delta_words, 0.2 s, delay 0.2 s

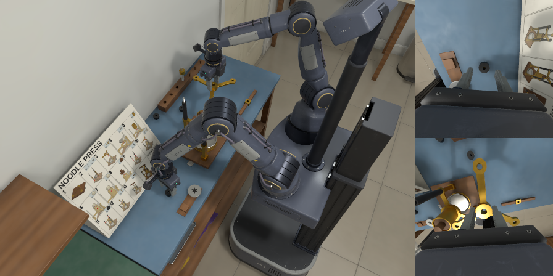R 17 1045 1040, 0 100 0, 61 0 80, 38. L -162 1230 655, 0 100 0, -72 0 70, 51. Base. Camera 2077, -1 81 59, 100 1 0

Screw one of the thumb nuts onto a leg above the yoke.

R left 23 up 52 near 81 ccw 5 close 10 L right 0 tipaway 0
